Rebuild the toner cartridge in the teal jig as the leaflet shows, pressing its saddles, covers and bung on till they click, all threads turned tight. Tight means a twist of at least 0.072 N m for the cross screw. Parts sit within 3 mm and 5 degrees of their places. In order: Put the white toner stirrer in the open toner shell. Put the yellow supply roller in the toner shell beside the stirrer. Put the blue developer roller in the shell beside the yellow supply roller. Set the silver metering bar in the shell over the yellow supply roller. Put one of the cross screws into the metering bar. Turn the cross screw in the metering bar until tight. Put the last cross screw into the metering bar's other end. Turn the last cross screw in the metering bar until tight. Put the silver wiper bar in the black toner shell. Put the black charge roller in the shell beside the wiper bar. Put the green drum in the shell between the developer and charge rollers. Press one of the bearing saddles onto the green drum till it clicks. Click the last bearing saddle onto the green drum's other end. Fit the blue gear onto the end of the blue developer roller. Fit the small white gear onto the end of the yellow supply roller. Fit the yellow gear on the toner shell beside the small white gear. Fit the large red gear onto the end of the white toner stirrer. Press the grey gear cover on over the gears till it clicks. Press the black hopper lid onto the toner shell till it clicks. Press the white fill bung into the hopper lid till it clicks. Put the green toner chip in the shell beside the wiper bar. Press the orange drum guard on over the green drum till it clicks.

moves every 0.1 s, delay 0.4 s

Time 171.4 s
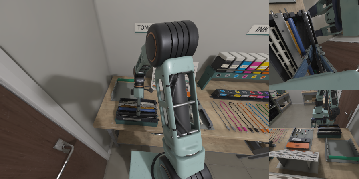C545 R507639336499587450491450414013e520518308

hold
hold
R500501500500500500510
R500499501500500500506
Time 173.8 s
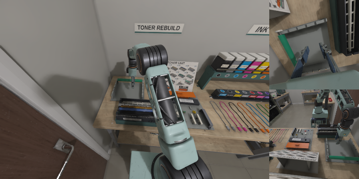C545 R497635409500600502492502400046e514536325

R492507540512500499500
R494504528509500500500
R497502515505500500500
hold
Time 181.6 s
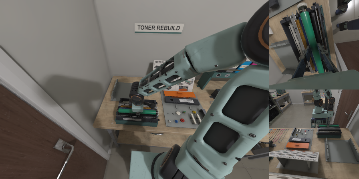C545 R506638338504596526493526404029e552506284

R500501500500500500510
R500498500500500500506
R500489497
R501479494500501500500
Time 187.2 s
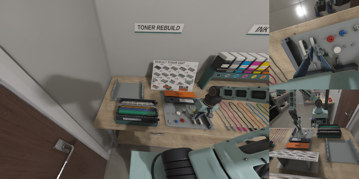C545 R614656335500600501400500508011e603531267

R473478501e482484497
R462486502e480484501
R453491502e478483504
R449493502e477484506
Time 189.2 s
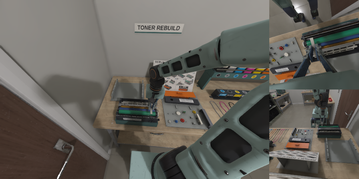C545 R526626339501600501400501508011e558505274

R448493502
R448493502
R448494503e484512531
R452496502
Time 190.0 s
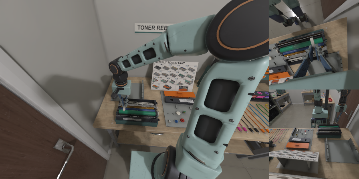C545 R481620341501600501400501508011e545509294

R497521500
R500513499
hold
hold
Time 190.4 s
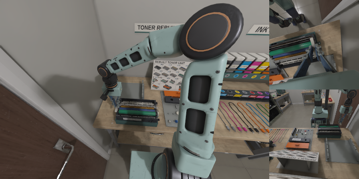C545 R469625341500600500400500508011e538514304

R500500500
R500501500
R500503500
R501504500500500501500
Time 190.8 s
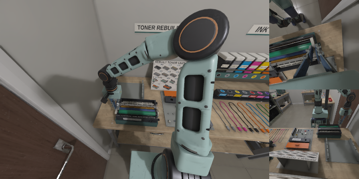C545 R469630342500600500400500508011e536516307

R501505501
R501505501
R500506500501501500500
R500506500
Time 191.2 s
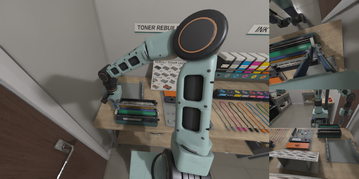C545 R469631341500600500400500508011e536516307

R500505500
R500506500e502504505
R501506500
R501506500
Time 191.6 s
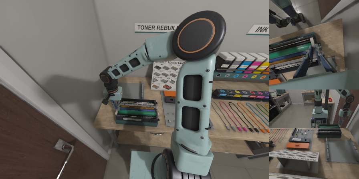C545 R469633342500600501400499509011e536517308

R500505500
hold
R500501500
hold
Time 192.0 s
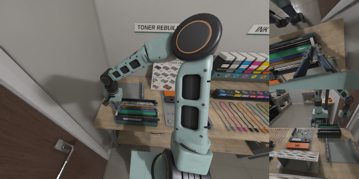C545 R469636342500600501400499509011e536518309

hold
R500502500
R500504500
R500506500
R500508500
R500510500
R500512500
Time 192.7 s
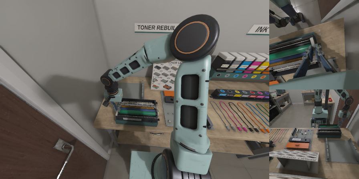C545 R469637342500600501400499509011e536518310

hold
hold
R500508500
R500504500
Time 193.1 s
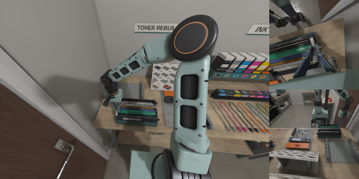C545 R469637342499600502400499509011e535519311

R500501500
R500499500
hold
hold
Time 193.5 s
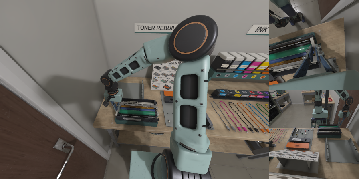C545 R469637342499600501400499509011e535519311

hold
R500499500500500500510
R500498500500500500509
R500488500
R501478500
R507474499
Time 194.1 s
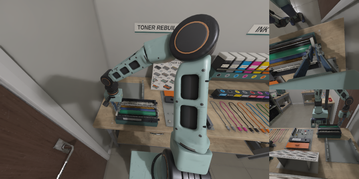C545 R469637342499600501400499509011e536518310

R515477499500500500510
R527486498e518489481
R538495498e522490480
R547502498e523490477
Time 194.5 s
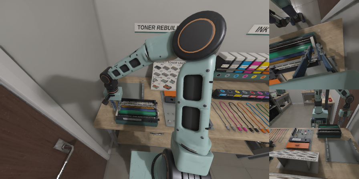C545 R469632342499600501400499509020e537516307

R552504498
R553505498
R555505498
R554505497e517495476
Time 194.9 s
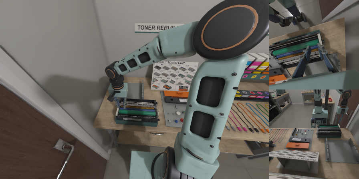C545 R480625341499600502400499509030e544511298

R554505497
R554505498
R553505498
R552504497499500499500e517501485
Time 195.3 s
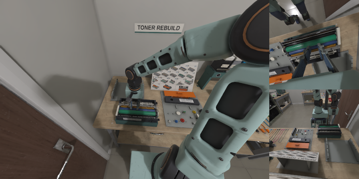C545 R503627340499600502400499509030e552507286

R554505497
R554505498
R553505498
R553504498e520506489
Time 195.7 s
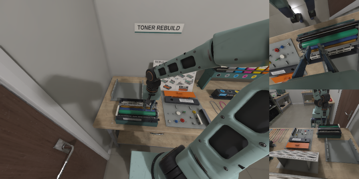C545 R526629339499600502400499509030e559505276

R553505498e523508490
R554505498
R554505498
R553505498
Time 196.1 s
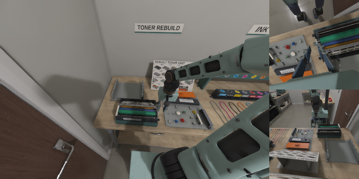C545 R550632338499600501400499508030e567507271

R553505498e524512492
R552505498e525514492
R553505498
R553505498
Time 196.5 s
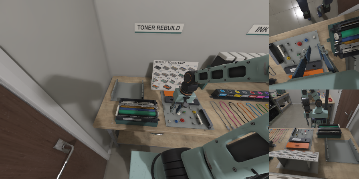C545 R573634337499600501400499509030e577511266

R554505498
R550506498e522518496
R546507498
R537514499
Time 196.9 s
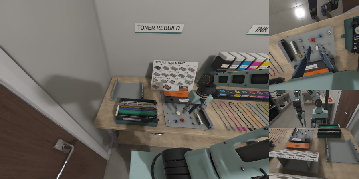C545 R596636336499600501400499509030e588517263

R525520499
R512523500
R505522501
R501514501
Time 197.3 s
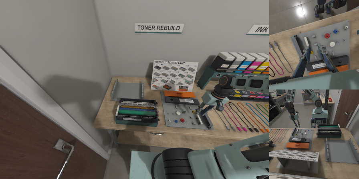C545 R618638334499600501400499509030e598525261

hold
R499500500
hold
R500501500500500500491
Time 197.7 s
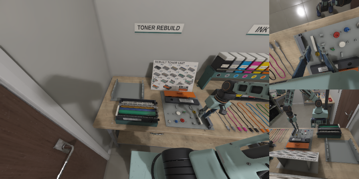C545 R625648334500600501400500509030e603531263

R500507500
R499514500e506508502
R499517500e507509502
R500515499501500499500e505506502
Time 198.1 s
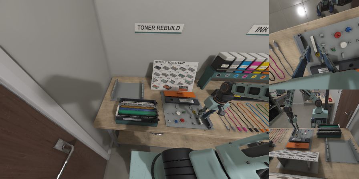C545 R625649334500600501400500509030e604531263

R500509500
hold
hold
R500499500500500500479
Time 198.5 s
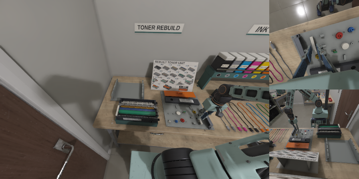C545 R625654334500600500400500509021e606534264

hold
hold
hold
hold
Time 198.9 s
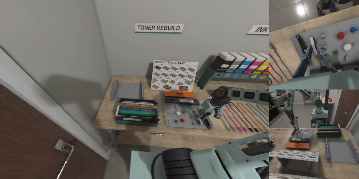C545 R625656334501600501400501509021e606535265

hold
hold
hold
R500488500
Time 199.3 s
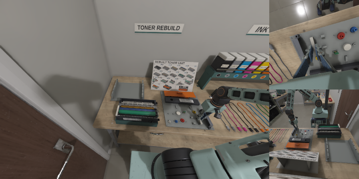C545 R625656334501600501400501509011e606535264

R499477500
R494471499
R488475500
R475481501
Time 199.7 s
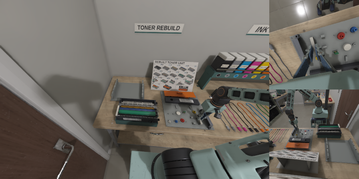C545 R625656334501600501400501509011e606535264

R463487501e484484500
R454491501e482484502
R450492501499500501500e479483504
R448492501e478483505
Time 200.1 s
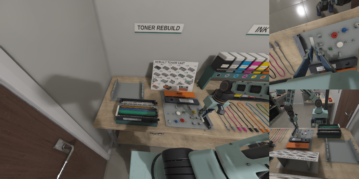C545 R621644334501600502400501509011e601528262

R446491501e477483505
R446491501e476484505
R446491501e476486506
R447491501e476487506
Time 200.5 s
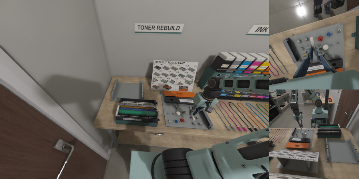C545 R601640335501600501400501509011e592520263

R448492501e477489507
R447492501
R447491502
R449491502499500501500
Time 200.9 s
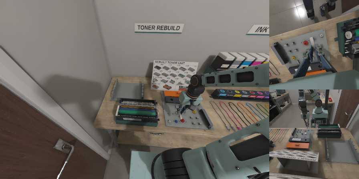C545 R578636335501600501400501509011e581513266

R451492502e484496508
R461494501
R474496500
R486498500
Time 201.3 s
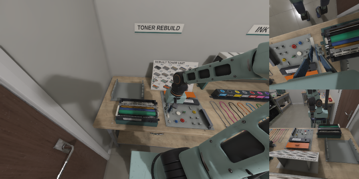C545 R555633336501600501400501509011e569507269

hold
hold
hold
hold
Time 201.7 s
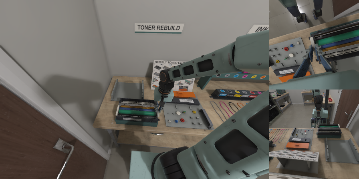C545 R540630336501600500400501509011e562505271

R501502501
R501505501
R501506500501500500500
R500506500
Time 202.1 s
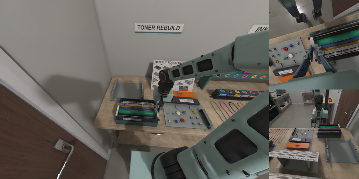C545 R539630336500600500400500509011e562506272

R500505500501500500500
R501505501
R501506500
R500506500
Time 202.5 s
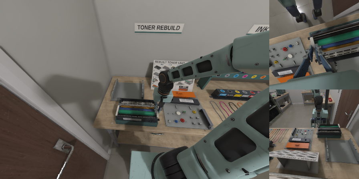C545 R540632336500600500400500509011e563506273

R500506500
R499505500
R500504500
hold
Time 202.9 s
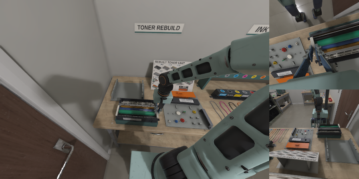C545 R540635336500600501400500509011e564507274

hold
hold
hold
hold
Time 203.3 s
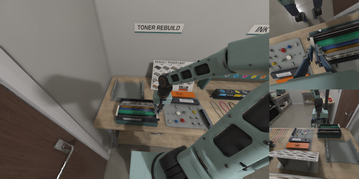C545 R540637336500600501400500509011e565507276

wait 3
R500502500
R500504500
R500506500
R500508500
R500510500
R501511500
hold
hold
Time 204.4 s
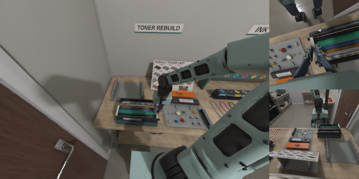C545 R540637337500600501400500508011e564507277

R500508500
R500504500
R500501501
R500499501
